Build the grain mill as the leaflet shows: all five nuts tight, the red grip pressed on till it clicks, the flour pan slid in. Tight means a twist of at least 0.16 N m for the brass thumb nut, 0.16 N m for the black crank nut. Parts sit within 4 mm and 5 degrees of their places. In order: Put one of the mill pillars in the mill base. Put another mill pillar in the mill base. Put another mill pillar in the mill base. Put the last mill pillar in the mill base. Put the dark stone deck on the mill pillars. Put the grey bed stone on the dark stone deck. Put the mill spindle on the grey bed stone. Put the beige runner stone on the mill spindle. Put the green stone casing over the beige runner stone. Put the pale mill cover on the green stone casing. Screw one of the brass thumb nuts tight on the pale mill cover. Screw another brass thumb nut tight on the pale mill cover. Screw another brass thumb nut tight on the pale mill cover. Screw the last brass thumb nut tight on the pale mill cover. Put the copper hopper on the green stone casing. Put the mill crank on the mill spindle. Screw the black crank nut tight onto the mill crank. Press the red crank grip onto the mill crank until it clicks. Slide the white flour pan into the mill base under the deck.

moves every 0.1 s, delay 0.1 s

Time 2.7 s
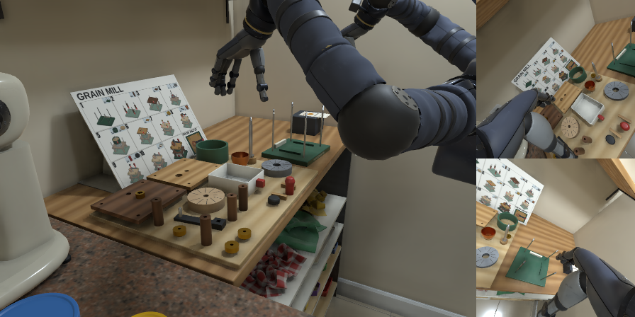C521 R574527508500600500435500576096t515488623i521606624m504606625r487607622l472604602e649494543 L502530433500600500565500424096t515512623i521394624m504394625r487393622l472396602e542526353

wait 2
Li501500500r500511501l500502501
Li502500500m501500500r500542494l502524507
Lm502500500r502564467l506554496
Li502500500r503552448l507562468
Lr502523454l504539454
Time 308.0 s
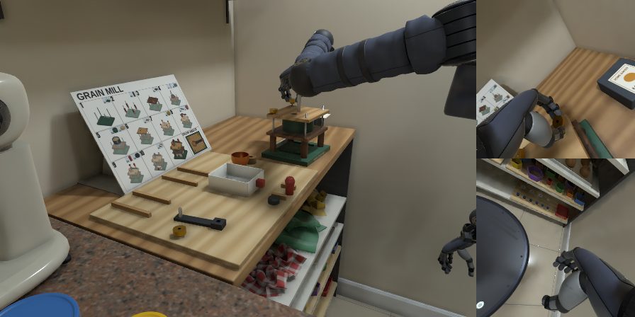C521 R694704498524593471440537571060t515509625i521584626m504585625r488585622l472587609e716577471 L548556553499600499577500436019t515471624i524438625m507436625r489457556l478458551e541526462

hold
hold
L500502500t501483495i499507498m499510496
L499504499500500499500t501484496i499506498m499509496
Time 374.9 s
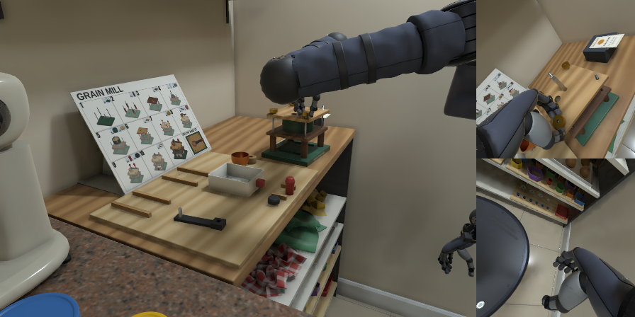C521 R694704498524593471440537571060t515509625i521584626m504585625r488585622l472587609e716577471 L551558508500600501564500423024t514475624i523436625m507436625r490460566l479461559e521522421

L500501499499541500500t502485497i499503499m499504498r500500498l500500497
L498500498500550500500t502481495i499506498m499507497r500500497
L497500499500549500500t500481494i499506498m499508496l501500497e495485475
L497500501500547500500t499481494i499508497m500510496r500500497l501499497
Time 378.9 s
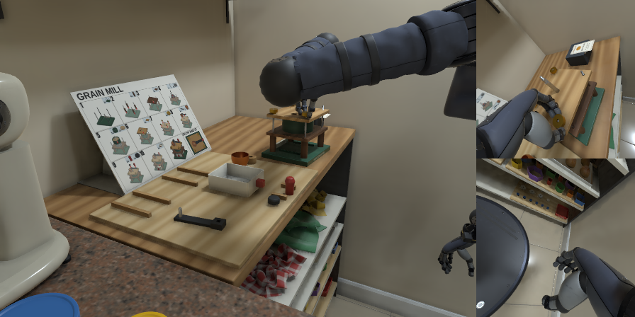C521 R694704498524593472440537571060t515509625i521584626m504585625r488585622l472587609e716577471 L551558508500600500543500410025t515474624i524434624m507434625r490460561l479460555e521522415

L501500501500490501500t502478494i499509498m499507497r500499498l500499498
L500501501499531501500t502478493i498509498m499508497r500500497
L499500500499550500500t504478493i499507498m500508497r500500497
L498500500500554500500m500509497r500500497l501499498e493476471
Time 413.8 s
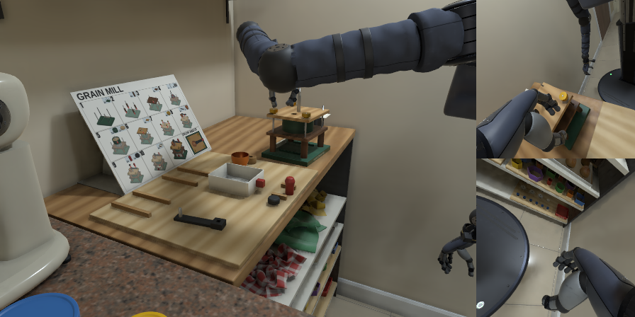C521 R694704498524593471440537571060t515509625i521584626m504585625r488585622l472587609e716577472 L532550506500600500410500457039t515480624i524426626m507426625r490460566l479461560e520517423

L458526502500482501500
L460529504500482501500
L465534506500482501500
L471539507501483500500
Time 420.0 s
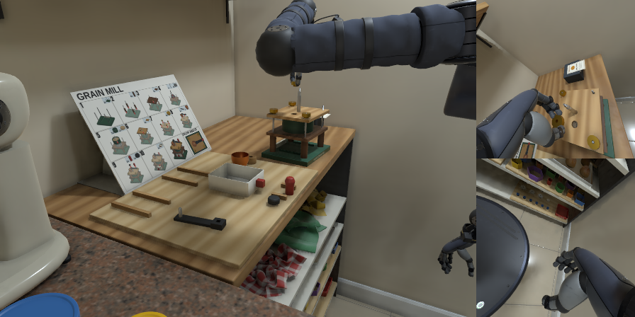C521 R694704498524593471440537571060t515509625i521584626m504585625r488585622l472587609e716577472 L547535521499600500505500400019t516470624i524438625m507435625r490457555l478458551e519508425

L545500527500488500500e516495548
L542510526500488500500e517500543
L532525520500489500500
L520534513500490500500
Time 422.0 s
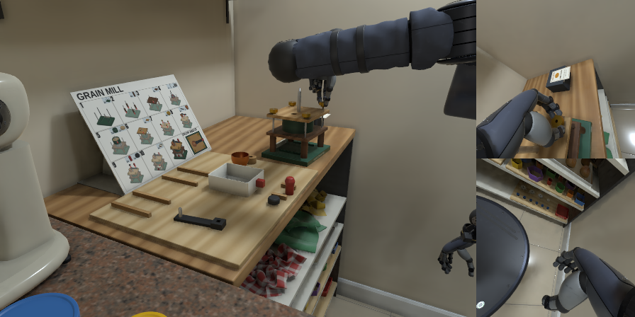C521 R694704498524593471440537571060t515509625i521584626m504585625r488585622l472587609e716577472 L572556536499600499511499401018t516470624i524438625m506435625r490457555l478458551e528515447

hold
hold
L499500499500500500500
hold
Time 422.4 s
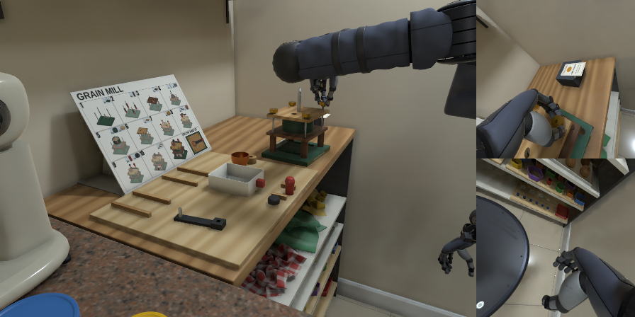C521 R694704498524593471440537571060t515509625i521584626m504585625r488585622l472587609e716577472 L572556536499600500535500406018t515470624i524438625m506435625r490457555l478458551e530516450

hold
L500502500t502485496
L498503499t502486496i498506498m500508497
L498504499t502487496i498505498m500507497
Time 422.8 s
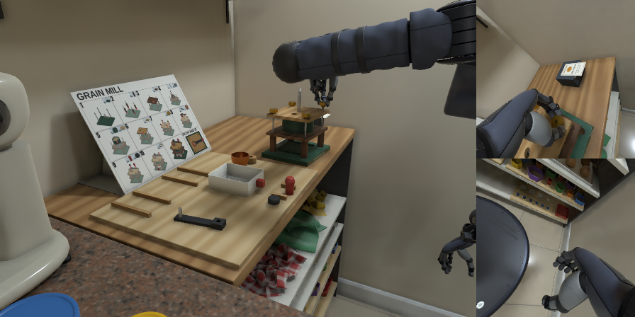C521 R694704498524593471440537571060t515509625i521584626m504585625r488585622l472587609e716577472 L572556536499600500535500406018t515470624i524438625m506435625r490457555l478458551e530516450

L498504499500502499500t501488497m500507498
L499503499499519499500m500506498
L499501499499540500500t500487496m500507497e488490481
L499500499500547500500
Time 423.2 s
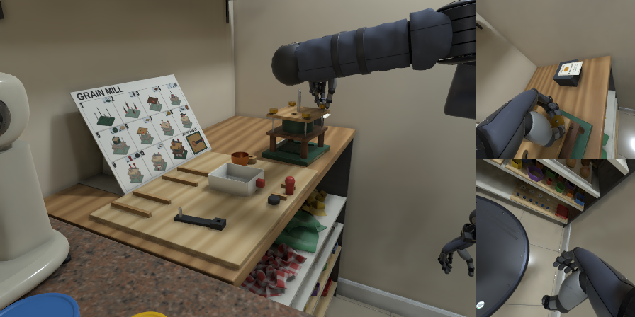C521 R694704498524593471440537571060t515509625i521584626m504585625r488585622l472587609e716577472 L572558536500600499531500405019t516470624i523437625m506435625r490457555l478458551e529517448

L498500499501545499500
L498500500500544499500t499485495i499508498m500508497
L499500501500543499500t499483495m500509497
L499500501500543499500i499509498
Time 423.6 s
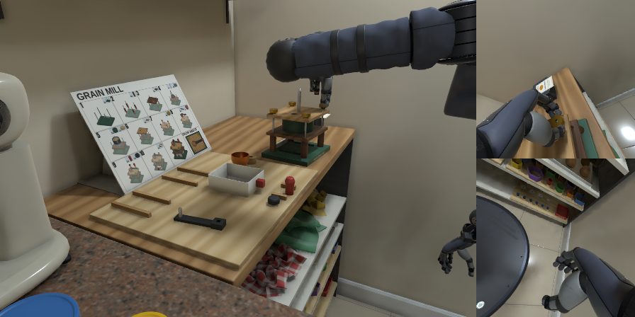C521 R694704498524593471440537571060t515509625i521584626m504585625r488585622l472587609e716577472 L572558535499600499465499406019t516470624i523437625m506435625r490457555l478458551e526514443

L499500501500546499500i499508498
L499500501500550499500t499483495
L500500502500553499500t499485496i499506498m499507498e524496537
L500500502500555500500t499487496
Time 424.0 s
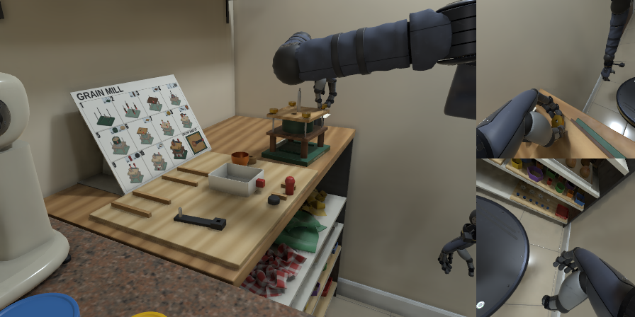C521 R694704498524593472440537571060t515509625i521584626m504585625r488585622l472587609e716577472 L571558535500600499410499456019t516470624i523438625m507436625r490457555l478458551e531517452

L501500502500543500500t499493498i500503499m500503499e527487535
L501500502500521499500t500499500i500501500m501500500
L501500501500506500500t500501500i500498500m501498500
Lt499502500i500497500m500496500
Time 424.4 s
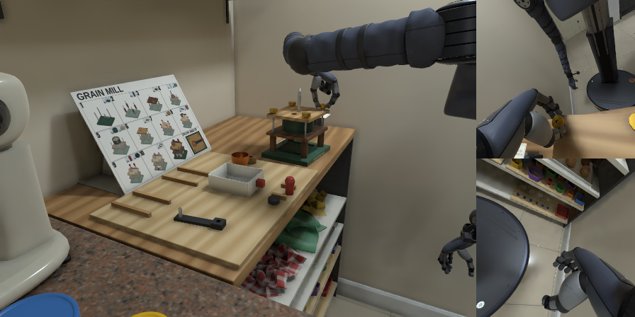C521 R694704498524593471440537571060t515509625i521584626m504585625r488585622l472587609e716577472 L571558536500600499401500513020t517472625i524438625m507436625r490457555l478458551e541513466

Li500497500
hold
Lm500501500
Lm500501500
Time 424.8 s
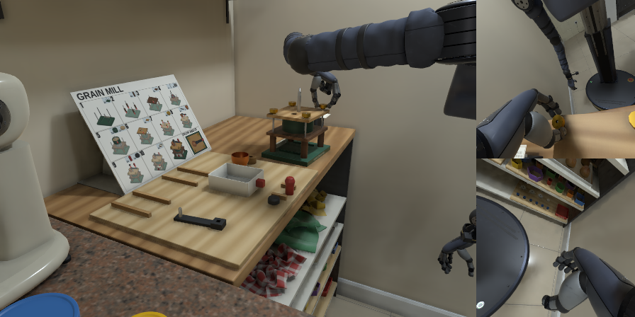C521 R694704498524593471440537571060t515509625i521584626m504585625r488585622l472587609e716577472 L571558536500600499401500514026t517474625i524435625m507432625r490457555l478458551e541513466

L500500500500488500500t499500499
L500500500500466500500
L499500499501451500500
L499499498501447500500t499499500e471500458
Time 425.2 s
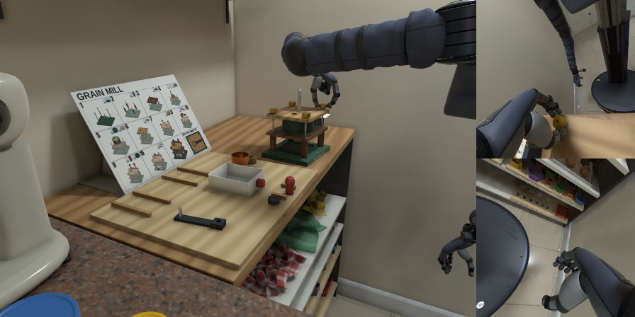C521 R694704498524593471440537571060t515509625i521584626m504585625r488585622l472587609e716577472 L571558536499600499400499491026t516475624i524434625m507433625r490457555l478458551e537514461

L500499499501449500500i500498500r500502502l500501502
L501499500501454500500r500502504l500502503
L502500501501458500500r500502502l501502502
L501500500500459500500m500499500r500502503l501502503
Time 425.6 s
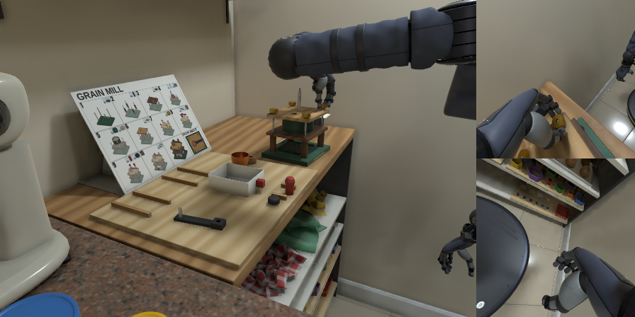C521 R694704498524593472440537571060t515509625i521584626m504585625r488585622l472587609e717577472 L571558536499600499433499425026t515474624i524433625m507433625r490458557l478459552e527513446

L500500499500459499500r500502503l501502503
L500500500501458499500r500502503
L500500500500455500500r500499504
L501500501500451501500r500499504l501500502
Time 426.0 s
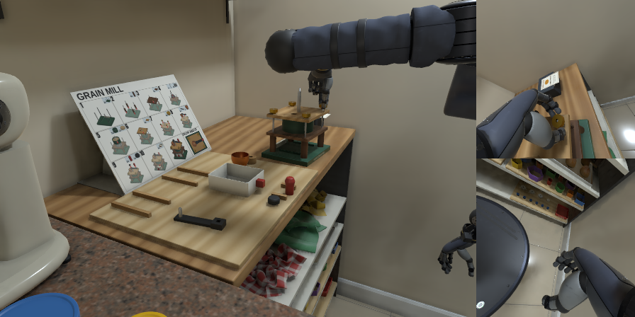C521 R694704498524593471440537571060t515509625i521584626m504585625r488585622l472587609e717577472 L571558536500600499481499402027t515474624i524432625m507432625r490460561l479461555e525510444

L501500501500448501500
L501500501500446500500t500498500i500502500m500502500r500500503l500499503
L500500501500444501500t500496500i500505500m500505500
L500500500499447501500t500496500r500500501e531496540
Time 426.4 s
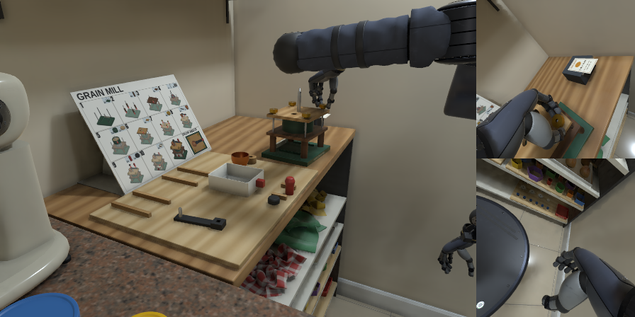C521 R694704498524593471440537571060t515509625i521584626m504585625r488585622l472587609e716577472 L571558536501600500560500420027t515474624i524433625m507432625r490460565l479462558e532512455

L501500499499482501500t500498500i500501500m499500500e510486515
L500500499499525501500t501491498i499503499m499505498r500500498l500500499
L499501497499549500500t502483494i499507497m499509496r500500497l501500497
L498500497499555499500t502480493i499509497m500511496
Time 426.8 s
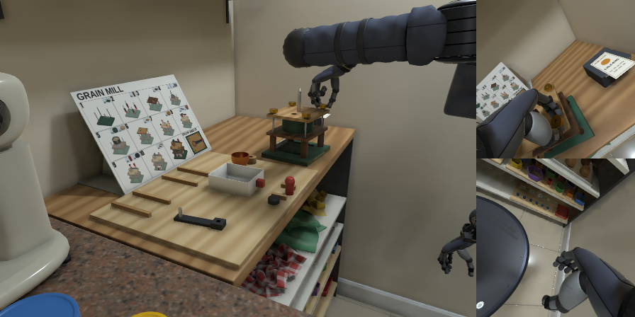C521 R694704499524593471440537571060t515509625i521584626m504585625r488585622l472587609e716577472 L572558536500600500578500437021t515471624i524436625m506434625r490460566l478461559e536509461

L498499499499553500500t500480493i499510497m500512496r500500497l501499497
L499499500500550500500t498482494r500500497l501500498
L499499500500547499500t497482494i498510497l500500498
L499499500500544499500m500510496r500500497l500500498
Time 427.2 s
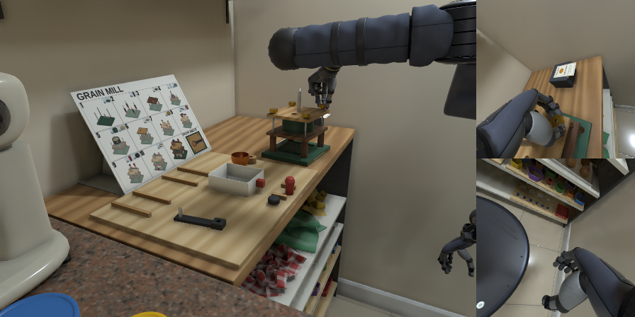C521 R694704498524593471440537571060t515509625i521584626m504585625r488585622l472587609e716577472 L572558536499600499511499401017t518469624i524438625m506435625r490460562l479460556e527509447

L498499500501542499500t497484495i498507498m500509496l500500498
L498499501500541499500t497485495r500499497l500499498
L499499501500541499500t497486495i499506498l500499498
L499499501500543499500m499508497r500499498e509505517
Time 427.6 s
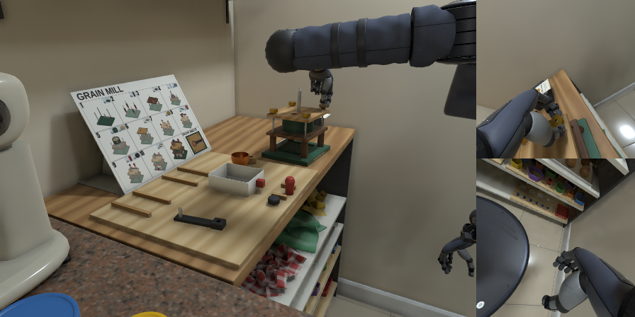C521 R694704498524593471440537571060t515509625i521584626m504585625r488585622l472587609e716577472 L572558535499600499450499413018t517469624i523438625m507435625r490460559l479460553e526510444

L499499502500547499500l500499499
L499499502500551499500r499499499l500499499
L500499502500554499500t497484495m500509497r499499499e529502543
L501499502499552499500t498487496i499505498m500507497r500499499
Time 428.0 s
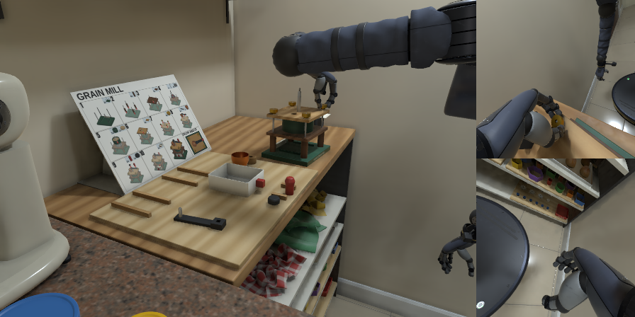C521 R694704498524593472440537571060t515509625i521584626m504585625r488585622l472587609e716577472 L571558535499600500406499465018t516470624i524438625m506435625r490459557l478459551e532513454

L501499502499533499500t499496499i500502500m500502499r501500500
L502499502500512499500t500501500i500499500m500499500
Lt499502500i500498500m500497500r500501501l500501501
Li500498500
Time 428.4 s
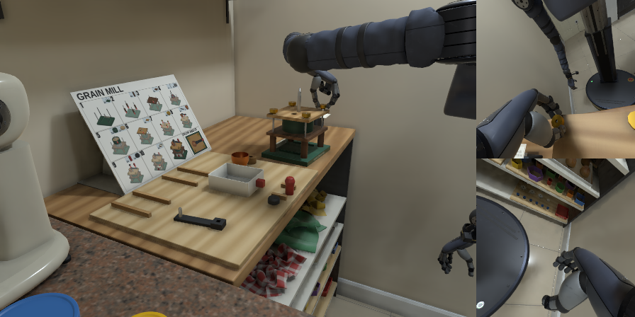C521 R694704498524593471440537571060t515509625i521584626m504585625r488585622l472587609e716577472 L571558535499600499401499513020t518471624i524437625m506435625r491458557l478458551e540512465

hold
L501500501500497500500
L501500500500478500500e484501482
L500500500500457500500
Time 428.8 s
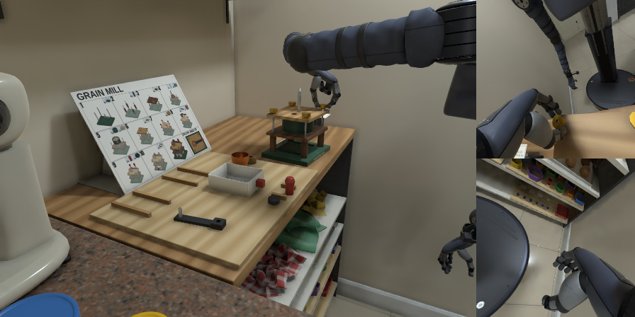C521 R694704498524593471440537571060t515509625i521584626m504585625r488585622l472587609e716577472 L571558536499600500401499512024t517473624i524435625m506432625r490459558l478459552e540512465

L499499499500448500500e470498459
L500499498501447500500t500498499
L501499499501452499500t500498499
L501499500501457499500
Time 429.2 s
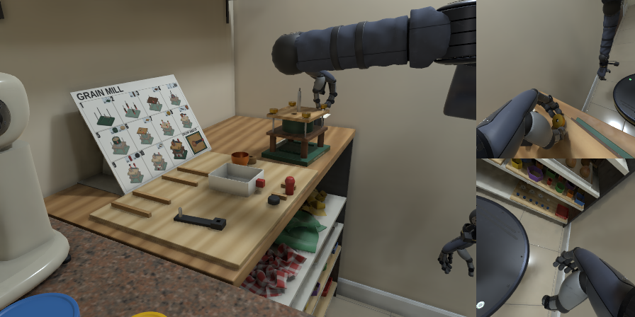C521 R694704498524593471440537571060t515509625i521584626m504585625r488585622l472587609e717577472 L571558536499600499417498445024t516473624i524435625m506432625r490459558l478459552e529511450

L501500501501460500500e492482487
L501500500500461500500t501500500e496492493
L501500500500461500500e501514499
L501500500500458500500e505528504
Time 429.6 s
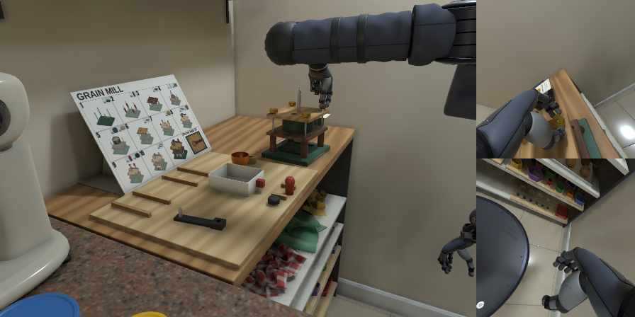C521 R694704498524593471440537571060t515509625i521584626m504585625r488585622l472587609e717577472 L571558536499600499464499407024t515473623i524435625m506432625r490459558l478459552e525506443

L500500501500452500500
L499500501500448500500
L500500501500446501500m500501500
L500500500499445501500t498503501i500499500m500504500r500501509l501502508e526501540
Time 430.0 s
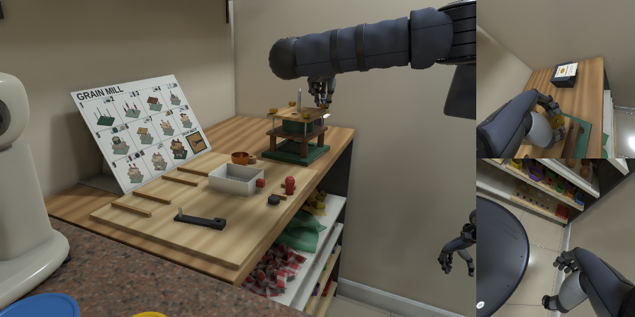C521 R694704498524593471440537571060t515509625i521584626m504585625r488585622l472587609e716577472 L571558536501600499532499405024t517473623i524435625m506432625r490459558l478459552e529514449

L500500500499444501500e530496542
L500500500499457501500t499502501m500502500
L501501499499499501500t500491498i499504499m500503498r500499501l500499501e501493503
L500501498499537501500t502482495i499509498m500507497r500500497l500500498
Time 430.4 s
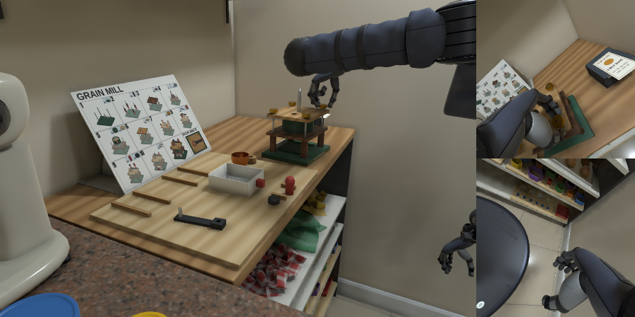C521 R694704498524593471440537571060t515509625i521584626m504585625r488585622l472587609e716577472 L571558536501600500588500452026t515475624i524434625m506434625r490460566l479461559e539514464

L499499497499553500500t502478493i498511497m500510496l501500497
L499499498499555500500r500500497l501500497
L499499499500553500500t498483494i498510497m500511496r500500497e479495465
L499499500500550499500l501500497
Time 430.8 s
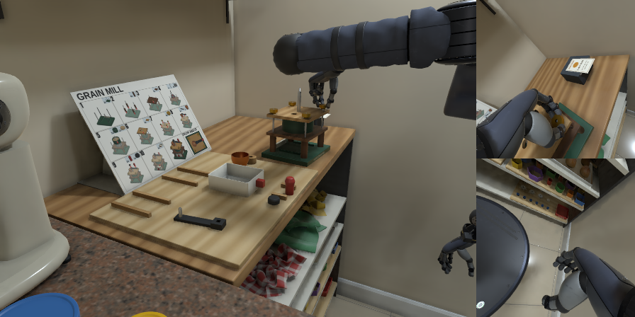C521 R694704498524593471440537571060t515509625i521584626m504585625r488585622l472587609e717577471 L572558536499600499539499408018t518469623i523437624m506435624r491460563l479461557e530512451

L499499500500546499500r500500497l500500498
L498499500500543499500l500500498
L498499500500542499500t498482494i499508498r499500497l500500498
L499499501500541499500
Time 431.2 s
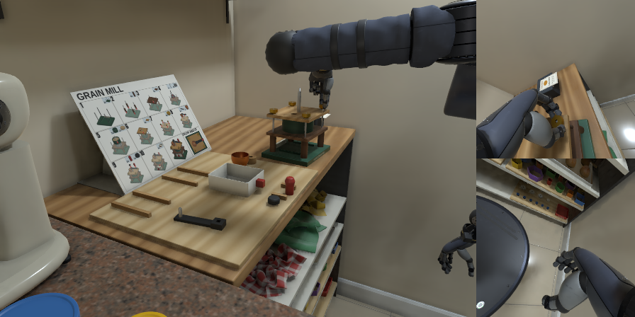C521 R694704498524593471440537571060t515509625i521584626m504585625r488585622l472587609e716577472 L572558536499600499471499404018t517470623i523438624m506435624r491460560l479461554e525510443

L499499501500541499500
L499499501500543499500m499509497r500499499l500499499e511504520
L499499501500546499500
L500499502499549499500t497484495i499507498
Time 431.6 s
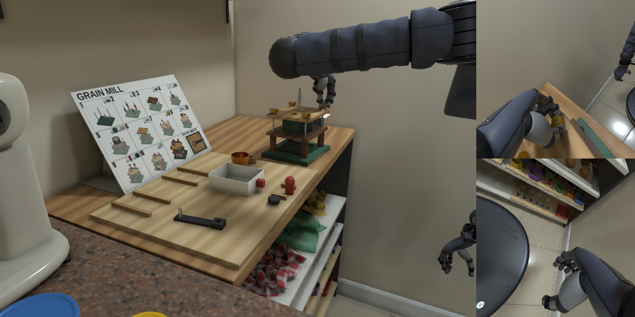C521 R694704498524593472440537571060t515509625i521584626m504585625r488585622l472587609e716577472 L571558535499600499421499439018t517470623i523438625m506436625r490460558l479461552e528513448

L500500502499553499500m500508497r500499499l500499499
L501499502500547499500e530493539
L501499502500526499500t496485496r500499499l500499499
Li499506498m500507497r500498499l500499499
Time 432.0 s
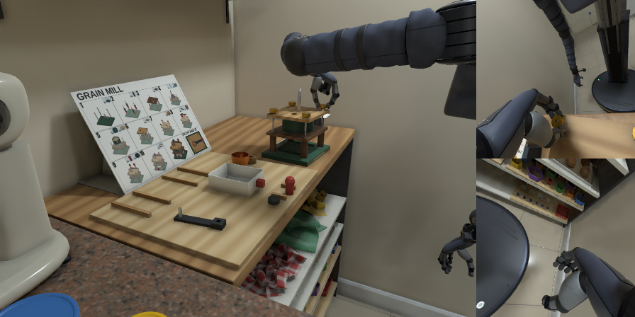C521 R694704498524593472440537571060t515509625i521584626m504585625r488585622l472587609e716577472 L571558535500600500400500507018t517470624i523438625m506436625r490459557l478459551e539513464

hold
Lt495486495
L502499502499501500500t497492498i500503499m500504499
Lt500499500i500501500m500501500r500501500
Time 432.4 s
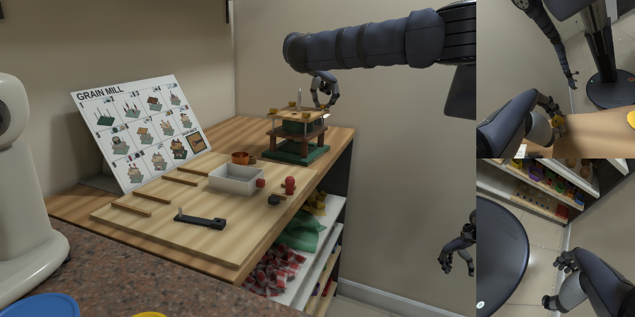C521 R694704498524593472440537571060t515509625i521584626m504585625r488585622l472587609e717577471 L571558535500600500401500513018t516470624i524438625m506435625r490457556l478458551e540512466

Lt501501500i500499500m500499500
Lt500502500i500497500m500498500
L501500501m500498500
Lt499501500
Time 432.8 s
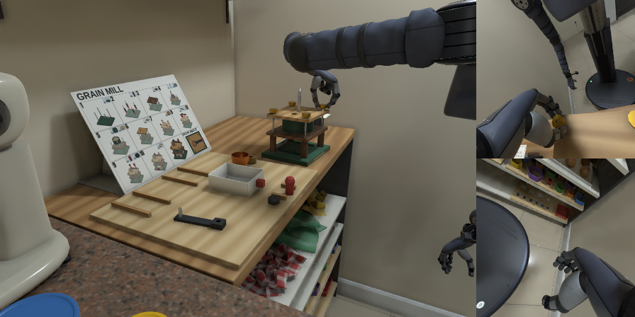C521 R694704498524593471440537571060t515509625i521584626m504585625r488585622l472587609e717577471 L571558536499600499401499514022t517472624i524436625m506434625r490458556l478458551e541512466

L501500500500491500500
L501500500500470500500
L500500499500453500500
L499500498501447500500t500499499e470498458
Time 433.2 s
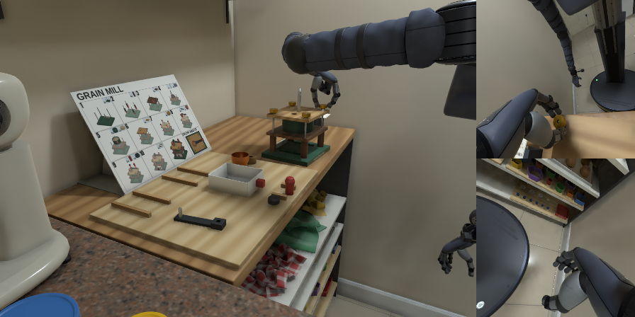C521 R694704498524593471440537571060t515509625i521584626m504585625r488585622l472587609e717577471 L572558536499600499400499494026t517474625i524435625m506433625r490458556l478458551e537513462

L500499498501448500500
L501499499501453499500
L501500501501457499500
L501500501501459500500e493493487
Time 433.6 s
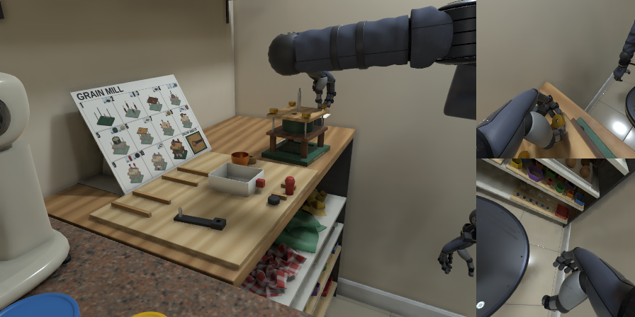C521 R694704498524593472440537571060t515509625i521584626m504585625r488585622l472587609e716577472 L571558536499600499431499427025t516473624i524435625m506433625r490458556l478458551e527511446

L501499500500460500500m500501500e498503495
L500500499500459500500
L500500500500455500500t500500501i500499500r500501502l500501502
L501500501500452500500m500500499r500500503l500502504
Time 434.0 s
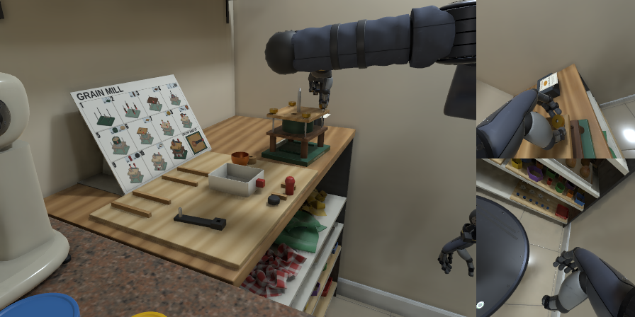C521 R694704498524593471440537571060t515509625i521584626m504585625r488585622l472587609e717577472 L571558536500600499485499401025t516474624i524435625m506433625r490458556l478458551e525510443

L500500501500449501500i499499500m500500499r500500503
L500500500500446501500t499499500m500501500r500501504l501501503
L500500500500444501500t499498499m500500501r500501507l501501506
L500501500499444501500t499492498i500503499m500503499r500501505l501500504e532499542
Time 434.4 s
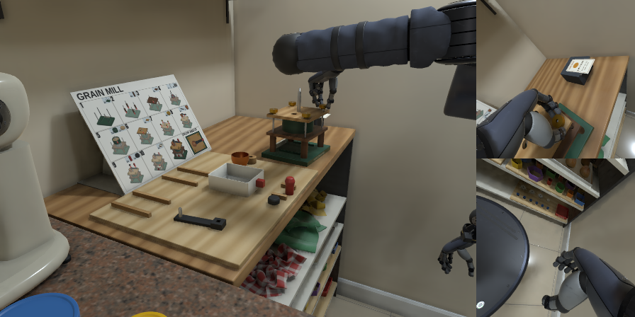C521 R694704498524593471440537571060t515509625i521584626m504585625r488585622l472587609e717577472 L571558536501600500557500418026t516474625i523433625m506433625r491459560l478460554e531512454

L501500500499473501500t501485496i500507499m500507498r499499501l500500501e516488522
L500499500499518501500t502478493i499510497m500510496r500500497l501500497
L499500499499546500500l501500497
L499500499499554499500t503479493i499509497m500510496r500500497
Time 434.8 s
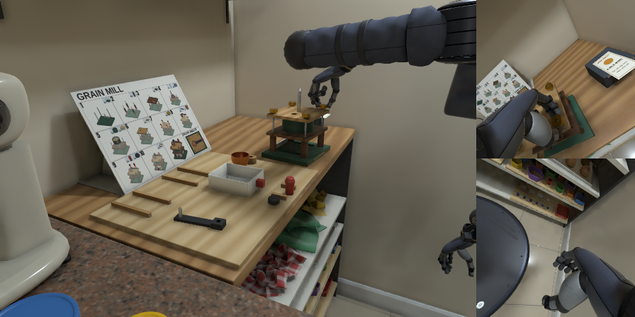C521 R694704498524593471440537571060t515509625i521584626m504585625r488585622l472587609e716577472 L572558536500600500585500448021t514470624i524435625m506434625r490459564l479461558e536510461

L499500500499554500500r500500497l500499498
L500500500500553500500i498511497l500500498
L500499500500550499500r500499497l500500498
L500499501500546499500l500499498
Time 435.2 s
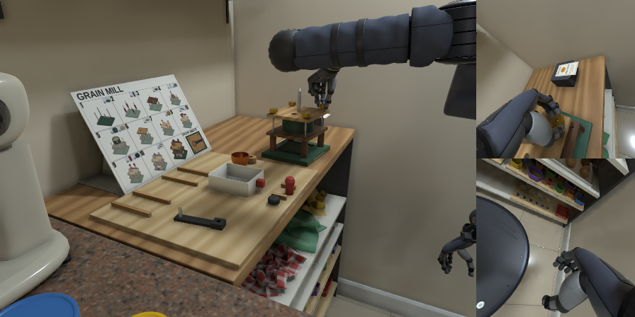C521 R694704498524593471440537571060t515509625i521584626m504585625r488585622l472587609e716577472 L571558536499600499514499401019t516470624i524435625m506435625r490460560l479460554e527509447

L500499501500542499500
L500499501501541499500t500480493i499510497m500508497r499499498
L501500501501541499500
L501500500500541500500t500479493l500499499e509506517
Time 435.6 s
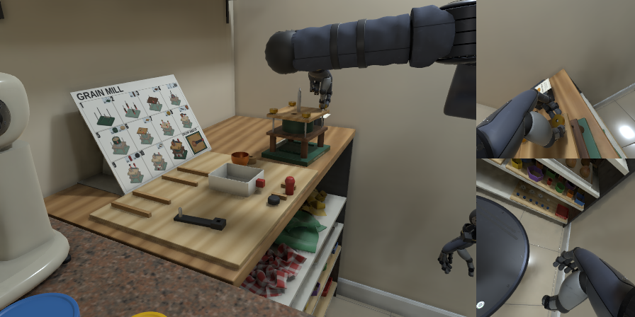C521 R694704498524593471440537571060t515509625i521584626m504585625r488585622l472587609e716577472 L571558536500600499451499413019t516470624i524436625m506436624r490458557l479459552e526510444

L501500501500544500500
L501499501500547500500e519503533
L501499501499551500500
L502500501499553500500t500481494i498508498m500507497r500499499
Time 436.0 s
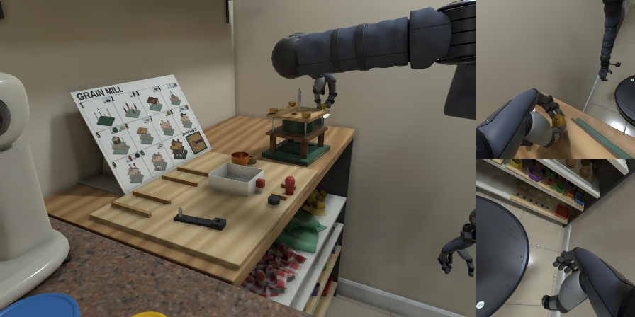C521 R694704498524593472440537571060t515509625i521584626m504585625r488585622l472587609e716577472 L571558536500600500408500460019t516470624i524436625m506436625r490458556l478458551e531513453

L502499500500539500500t500492498i499504499m500503499r500499500
L502499500500518500500t500501500i500499500m500499500r500501500
Lt499501500i500498500m500498500r500501500
L501500499t499501500m500497500
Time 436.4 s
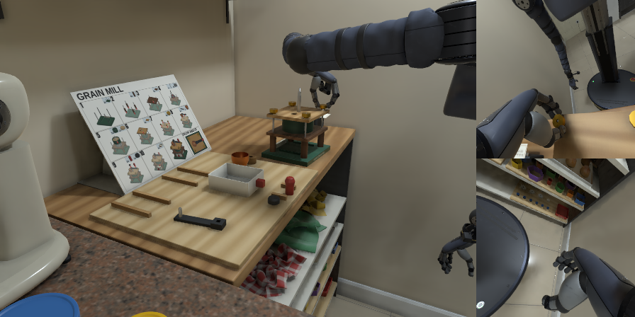C521 R694704498524593471440537571060t515509625i521584626m504585625r488585622l472587609e717577472 L571558536501600500401501514021t517472624i524435625m506436625r490458556l478458551e541513466

hold
L501501500499499501500i500501500m500499500e499495499
L500500500499483501500t499499499i500501500
L500500499500461501500t499498499
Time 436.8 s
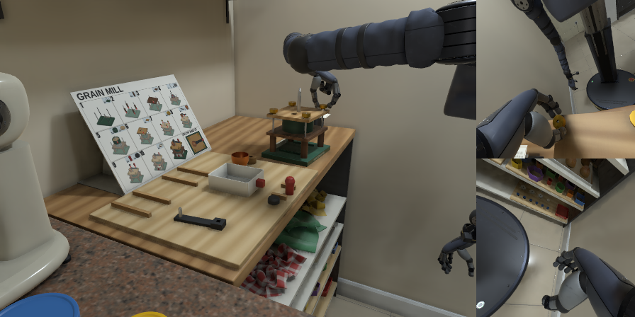C521 R694704498524593471440537571060t515509625i521584626m504585625r488585622l472587609e716577472 L571558536500600500401500514025t517474624i524434625m506433625r490458556l478458551e541512466

L499500498500449500500t499497499
L499499498501447500500e472496458
L501499499501451500500t501497499
L502499500501456500500t501499500
